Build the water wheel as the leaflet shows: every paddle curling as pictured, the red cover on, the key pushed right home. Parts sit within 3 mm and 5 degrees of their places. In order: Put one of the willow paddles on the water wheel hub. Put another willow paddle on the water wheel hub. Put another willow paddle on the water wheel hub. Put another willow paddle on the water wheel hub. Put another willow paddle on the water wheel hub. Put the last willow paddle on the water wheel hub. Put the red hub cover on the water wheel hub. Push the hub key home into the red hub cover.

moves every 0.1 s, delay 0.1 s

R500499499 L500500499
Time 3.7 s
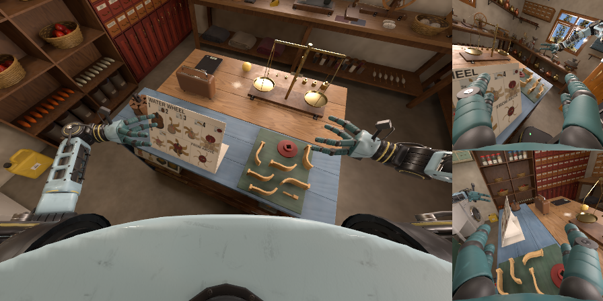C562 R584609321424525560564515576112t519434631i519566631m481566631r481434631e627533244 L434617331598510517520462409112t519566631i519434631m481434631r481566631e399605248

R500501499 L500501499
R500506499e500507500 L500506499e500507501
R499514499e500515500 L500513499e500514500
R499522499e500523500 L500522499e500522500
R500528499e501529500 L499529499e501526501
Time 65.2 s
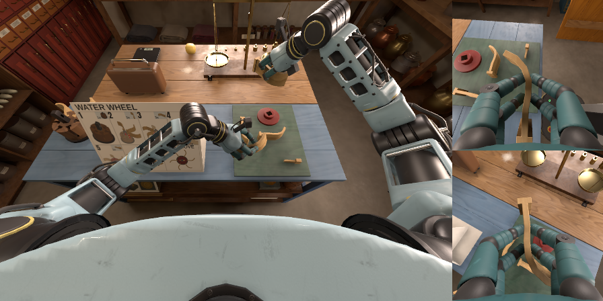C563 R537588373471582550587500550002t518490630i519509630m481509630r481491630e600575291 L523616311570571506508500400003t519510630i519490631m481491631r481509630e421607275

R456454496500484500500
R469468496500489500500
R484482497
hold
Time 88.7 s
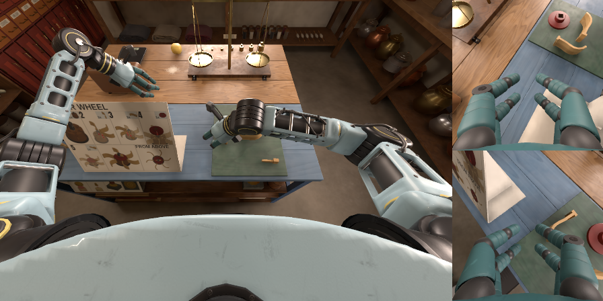C563 R494620329455583533559500581023t518481631i519520631m481520631r481481631e591584293 L431606372550582528550500413023t519520631i519480631m481480631r481519631e398581282

R555514542501478501500
R559516536501477501500
R561518530501477501500
R561521523500477501500
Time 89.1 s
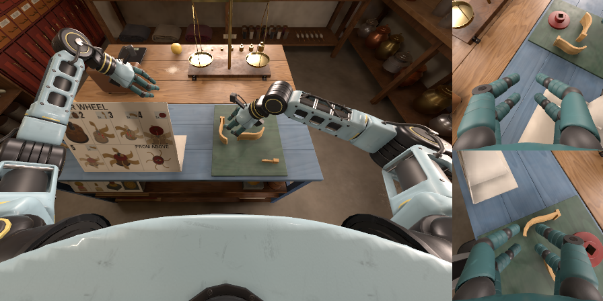C563 R511625342447582521536500593023t518481631i519520631m481520631r481481631e602579287 L431606372550582529550500413023t519520631i519480631m481480631r481519631e398581282

R559523516500478501500
R549525509500481500500
R537524504501484500500
R522518500
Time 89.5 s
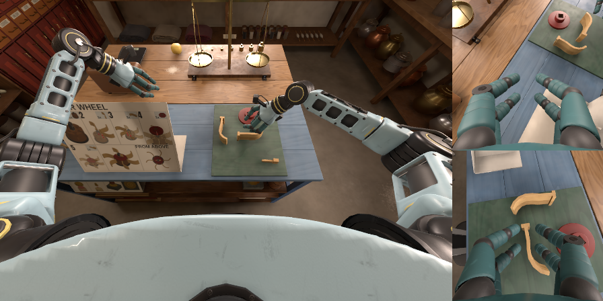C563 R529633347443582508514501599023t518481631i519520631m481520631r481481631e607579283 L431606372550582528550500413023t519520631i519480631m481480631r481519631e398581282

hold
hold
hold
hold
hold
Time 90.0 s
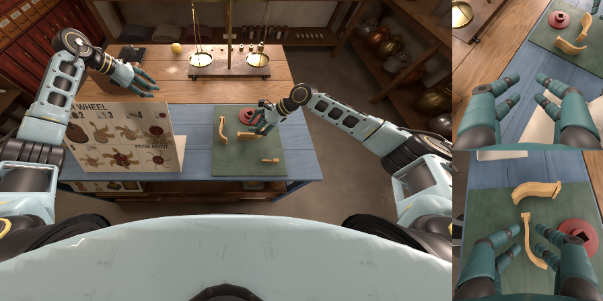C563 R533636347443582504507500600023t518481631i519520631m481520631r481481631e607580282 L431606372550582528550500413023t519520631i519480631m481480631r481519631e398581282

hold
hold
R499500499
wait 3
R500514498500499500500
R500529498
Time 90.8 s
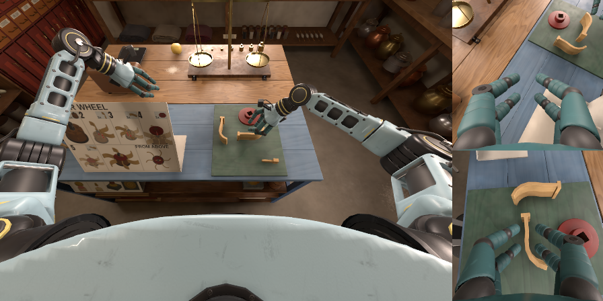C563 R533636347443582504507500600023t518481631i519520631m481520631r481481631e607580282 L431606372550582528550500413023t519520631i519480631m481480631r481519631e398581282

R500538498
R500537498e490512502
R500530498
R501523498
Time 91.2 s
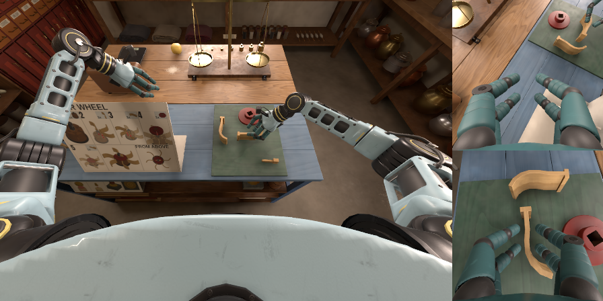C563 R533647347442582503506500600023t518481631i519520631m481520631r481481631e605584282 L431606372550582528550500413023t519520631i519480631m481480631r481519631e398581282

hold
R501506499
hold
Rt500505500i500496500m500496500r500504500
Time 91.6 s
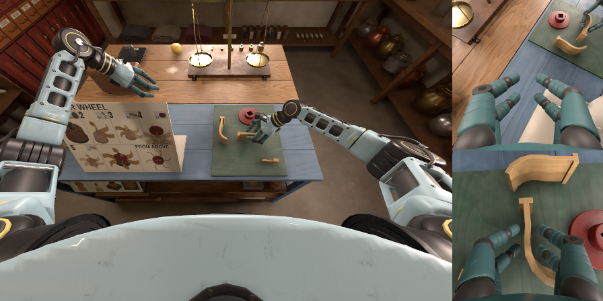C563 R533653347443582504507500600023t518481631i519520631m481520631r481481631e603586282 L431606372550582528550500413023t519520631i519480631m481480631r481519631e398581282

hold
Rt500505500i500496500m500496500r500504500
Rt500505500i500496500m500496500r500504500
Rt500505500i500496500m500496500r500504500
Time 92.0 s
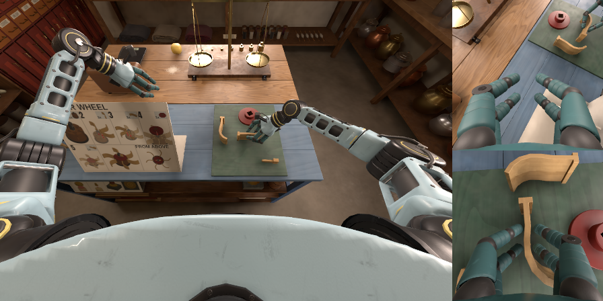C563 R533653347443582504507500600014t518486631i519516631m481516631r481484631e603586282 L431606372550582528550500413023t519520631i519480631m481480631r481519631e398581282

Rt500505500i500496500m500496500r500504500
Rt500505500i500496500m500496500r500504500
Rt500500499i500501500m500496500r500504500
R500500499t500500499i500501500m500501500r500504500
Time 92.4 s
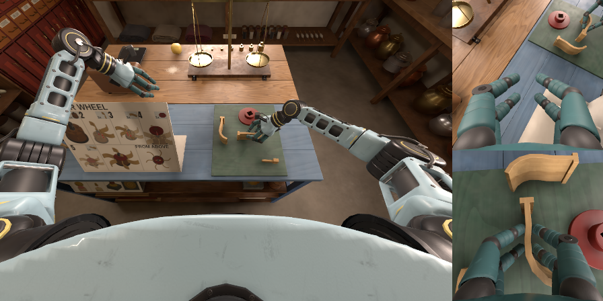C563 R533653347443582504507500600006t518490632i519513631m481512631r481489631e603586282 L431606372550582528550500413023t519520631i519480631m481480631r481519631e398581282

Rt500507497i500492497m500493497r500506497
Rt500516493i500478490m500479490r500519490
Rt500522488i500467480m500468480r500530480
Rt500523487i500465478m500466478r500532479
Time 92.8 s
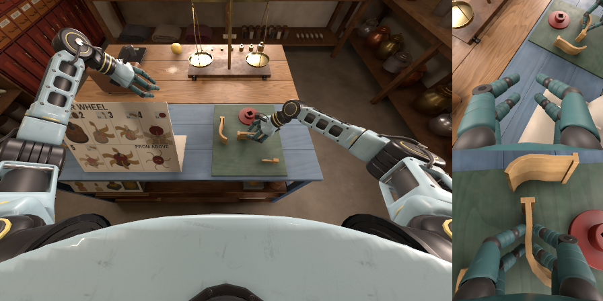C563 R533653347443582504507500600003t518493630i519512631m481511631r481491630e603586282 L431606372550582528550500413023t519520631i519480631m481480631r481519631e398581282

Ri500466478r500531479
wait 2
R500483499 L501483497497497501500
R500466499500501500500 L503467494494494502500
R501448498500506500500 L507450487492490503500
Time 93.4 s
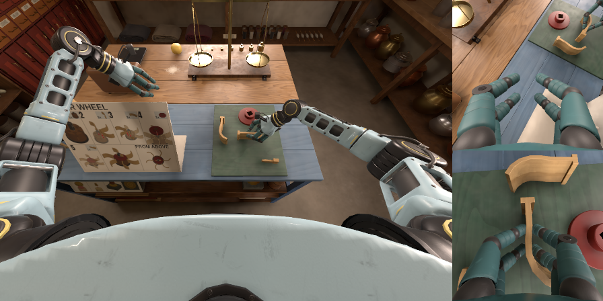C563 R533651347443582504507500600002t518493630i519511631m481510631r481492630e604586282 L431604371549582528551499414023t519520631i519480631m481480631r481519631e398580282

R503440496499512500500 L513443478491488503500
R504435494500518500500 L520444468491487503500
R505434493500522500500e524471488 L527451460491486504500
R506434492500524500500 L536462455492486504500
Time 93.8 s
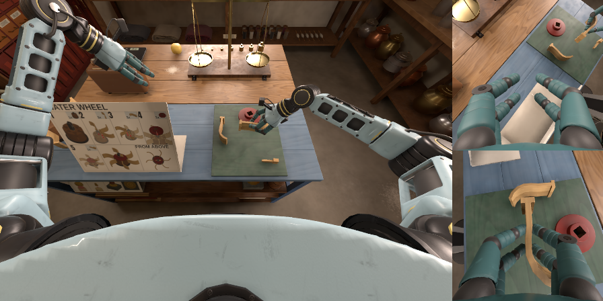C563 R533631346444582512521500598002t518493630i519511631m481510631r481492630e610579280 L435587364543587526562493422023t519520631i519480631m481480631r481519631e396575283

R506434492499525501500 L543473453493487504500e496490500
R506434491499525501500 L551488455494487504500e500496502
R506434492499525501500 L556500460494487503500e507500508
R506434492500525500500 L560514469495487503500
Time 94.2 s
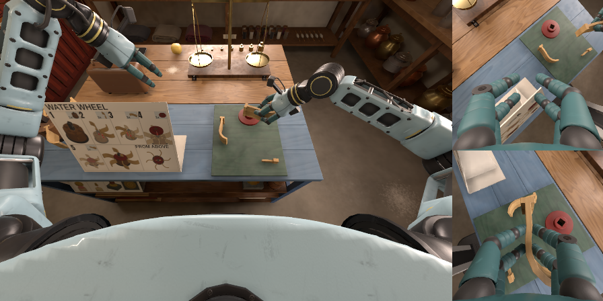C562 R536610344449582527547500588002t518493630i519511631m481510631r481492630e617570276 L449579350534590526574491433023t519520631i519480631m481480631r481519631e394572283

R506435492500524500500 L562523478497487503500
R506437492500524500500 L561532489499487503500
R505442492499522500500 L558538496500487503500
R504459494500516500500 L554544504501487502500
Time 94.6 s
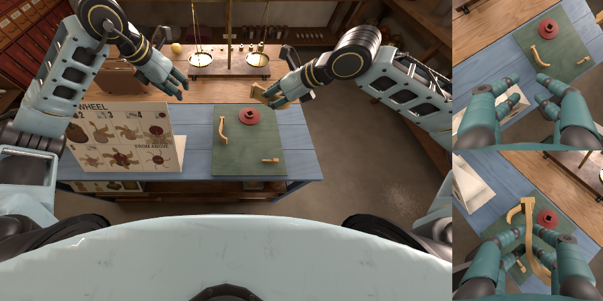C563 R538589342459582540569500572002t518493630i519511631m481510631r481492630e619563275 L468586344526593528584493446023t519520631i519480631m481480631r481519631e400574288

R501477497 L550548509502487502500
L545551514504487501500
L541554516505487501500
R500499499 L536557518506487501500
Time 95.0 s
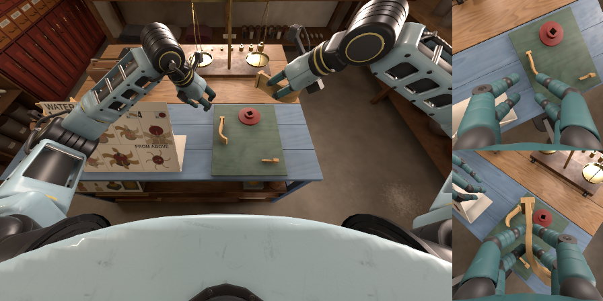C563 R538581341463582544577500564002t518493630i519511631m481510631r481492630e619559276 L484602348519593533591496459023t519520631i519480631m481480631r481519631e411580294

L531560518507487501500e530525500
L524561516508487500500e526526495
L518561513509487500500
Ri500466477r500530480 L511554508509489499500
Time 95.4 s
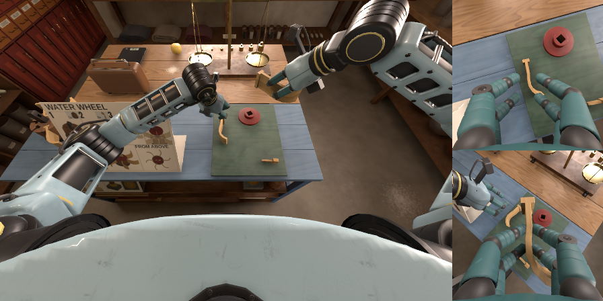C563 R538581341463582544577500564002t518493630i519511631m481510631r481492630e618559276 L494622354512590541596499473023t519520631i519480631m481480631r481519631e421587294

L506544504508492499500
L502528501506495499500
L500515500
hold
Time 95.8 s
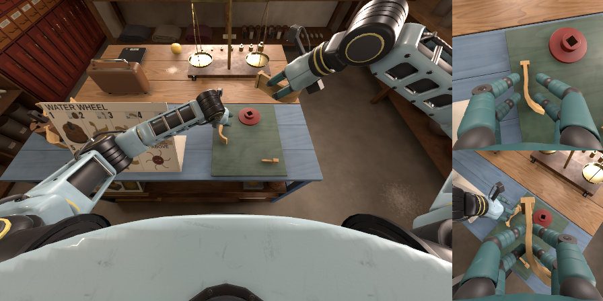C563 R538581341463582544577500564002t518493630i519511631m481510631r481492630e619559276 L497635356509587549598500482023t519520631i519480631m481480631r481519631e425593292

hold
L499500499500500500500
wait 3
R498499498 L497500500
hold
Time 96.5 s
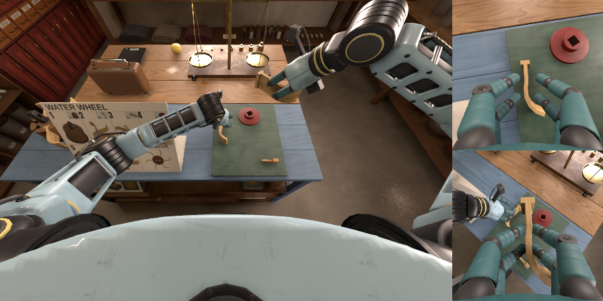C563 R538581341463582544577500564002t518493630i519511631m481510631r481492630e619559276 L497636356509587549598500482023t519520631i519480631m481480631r481519631e425594291

hold
hold
L499499499
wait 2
L500514499
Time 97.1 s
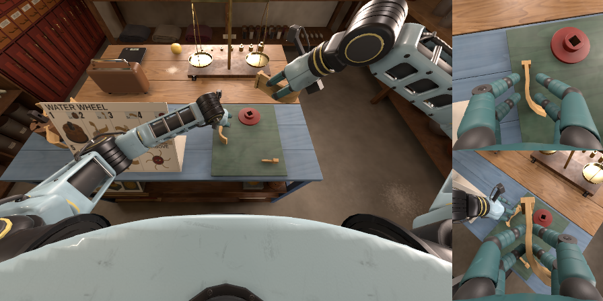C563 R538581341463582544577500564002t518493630i519511631m481510631r481492630e618559276 L496636356509587549598500482023t519520631i519480631m481480631r481519631e425594291

L500528499
L500537498
L499537498
L499530498
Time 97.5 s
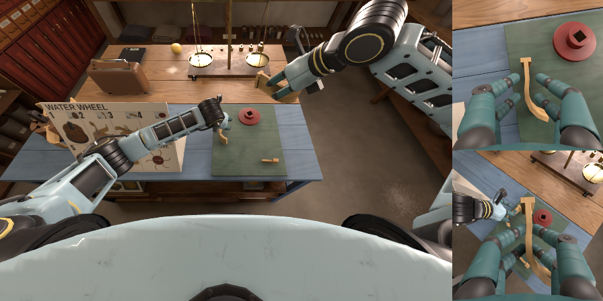C563 R538581341463582544577500564002t518493630i519511631m481510631r481492630e618559276 L496643356509587549598500482023t519520631i519480631m481480631r481519631e426596290

L499523498
Rr500529481 L499513498
hold
hold
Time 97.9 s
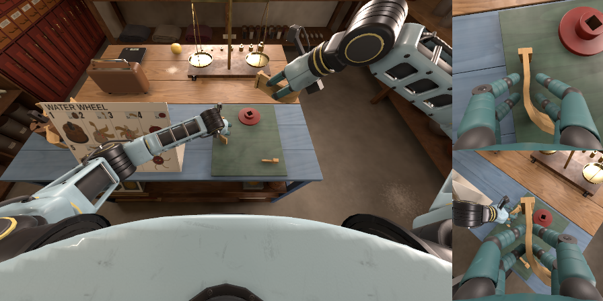C563 R538581341463582544577500564002t518493630i519511631m481510631r481492630e618559276 L496652356509587549598500483023t519520631i519480631m481480631r481519631e427598288

Lt500495500i500506500m500505500r500495500
hold
Li500506500m500505500r500495500
Lt500495500i500506500m500505500r500495500
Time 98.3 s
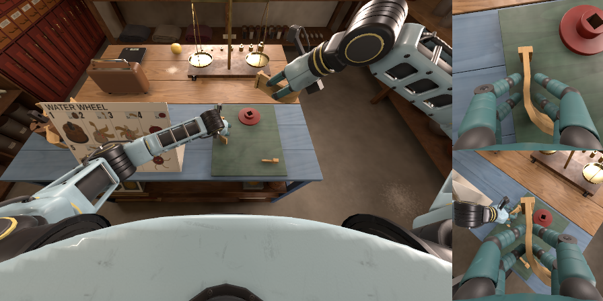C563 R538581341463582544577500564002t518493630i519511631m481510631r481492630e618559276 L496652356509587549598500482016t519516631i519484631m481483631r481516631e426598288

Li500506500m500505500r500495500
Lt500495500i500506500m500505500r500495500
Lt500495500i500501500m500505500r500495500
Lt500499499i500503498m500502499r500498499
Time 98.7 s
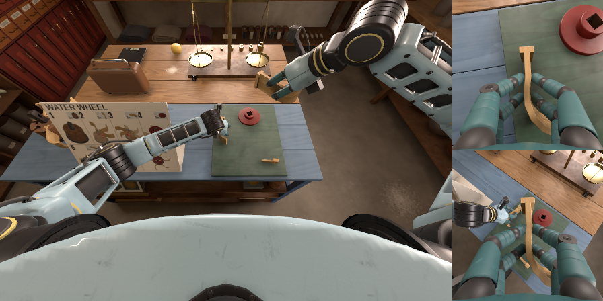C563 R538581341463582544577500564002t518493630i519511631m481510631r481492630e618559276 L496652356509587549598500482007t519512631i519489632m481488631r481512631e426598288

Lt500491496i500517492m500515493r500486493
Lt500483491i500530483m500527484r500474485
Lt500478487i500535476m500534477r500467477
Li500534477m500532478r500467478
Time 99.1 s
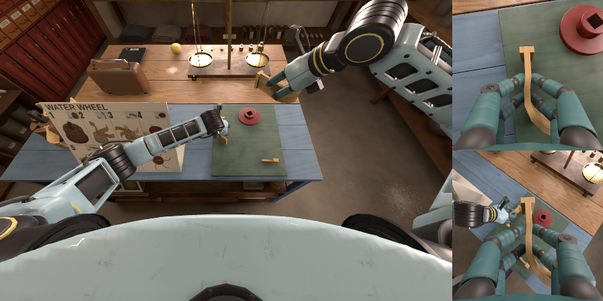C563 R538581341463582544577500564002t518493630i519511631m481510631r481492630e618559276 L496652356509587549598500482003t519510631i519491631m481490631r481510631e426598288

hold
hold
L500483500
L499466500
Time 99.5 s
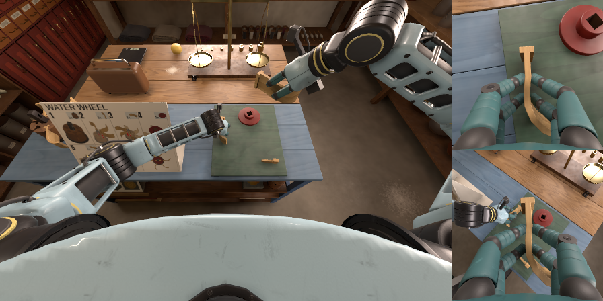C563 R538581341463582544577500564002t518493630i519511631m481510631r481492630e618559276 L496652356509587549598500482002t519510630i519491631m481491630r481509630e426598288

L497447502501503500500
L495436504503506499500e487483509
L492430507504509499500
L490427509505511499500
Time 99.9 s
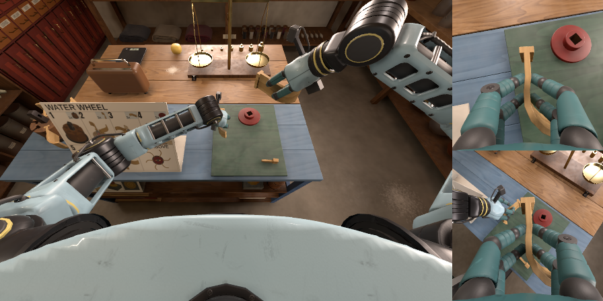C563 R538581341463582544577500564002t518493630i519511631m481510631r481492630e618559276 L495636357511586551598500479002t519510630i519491631m481491630r481509630e424594290

Rt500523486i500465476r500529482 L489427511505512499500
L488427512506512498500
L488427512506512498500
L488426512506512498500
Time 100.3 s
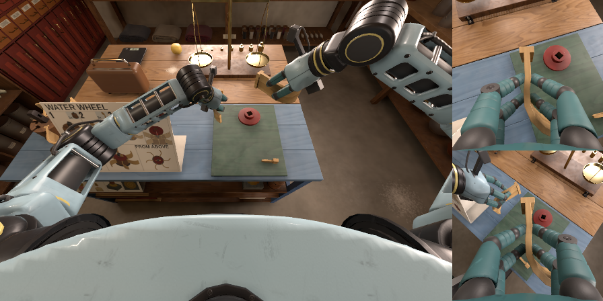C563 R538581341463582544577500564002t518493630i519511631m481510631r481492630e619559276 L492612360519582554594500466002t519510630i519491631m481491630r481509630e418586293

L488427512505512497500
L488427511505512497500e494475508
L487428512505512497500
L488427512505512497500
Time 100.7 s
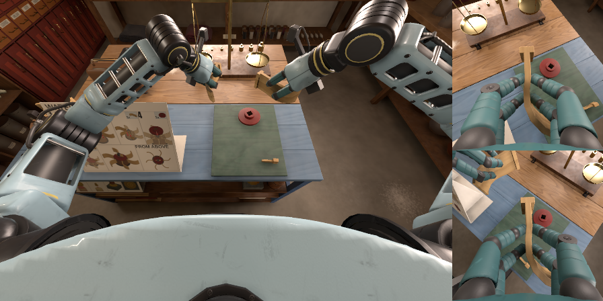C563 R538581341463582544577500564002t518493630i519511631m481510631r481492630e619559276 L489588365529578555589500454002t519510630i519491631m481491630r481509630e414577296

L488427512505512497500
L488428512505512497500
L488431511505512496500
L490438510505511496500
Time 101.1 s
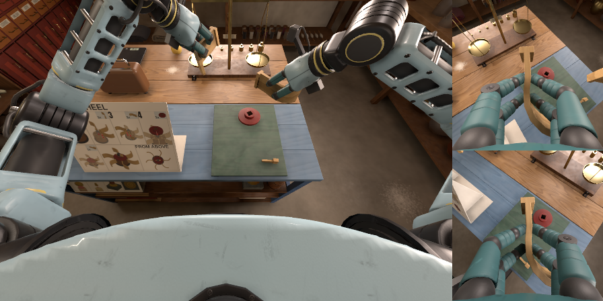C563 R538581341463582544577500564002t518493630i519511631m481510631r481492630e619559276 L485565369539574554581500442002t519510630i519491631m481491630r481509630e414567299

L492457506
L496477503
L498491500
hold
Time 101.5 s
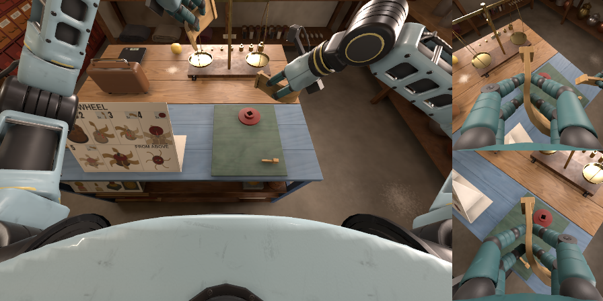C563 R538581341463582544577500564002t518493630i519511631m481510631r481492630e619559276 L483551371545571553577500436002t519509630i519491631m481491630r481509630e415560301

hold
hold
B500501500
B499504499
B498509498
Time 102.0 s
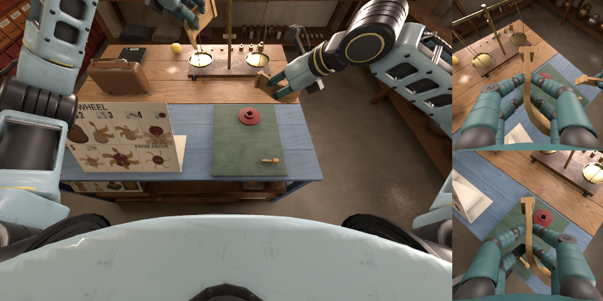C563 R538581341463582544577500564002t518493630i519511631m481510631r481492630e619559276 L483551372545571554577500436002t519509630i519491631m481491630r481509630e415560301

B497515498
B496520497
B495525496
R498499499 B495529496
